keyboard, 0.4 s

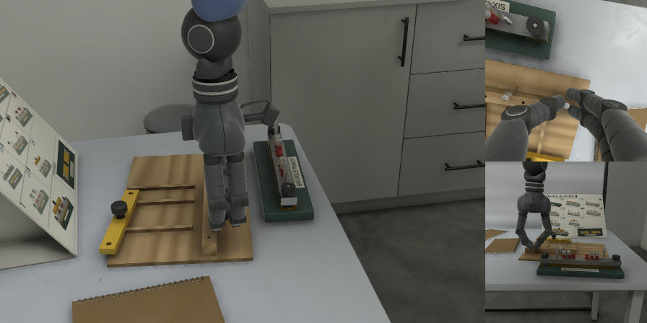R -42 499 757, 2 100 -6, 19 -7 -98, 2, tips 0 -13 177, 15 9 177, -15 14 178. Camera 553, -2 48 88, 100 3 0

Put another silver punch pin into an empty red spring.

> d5 r40 w7 q5 x2
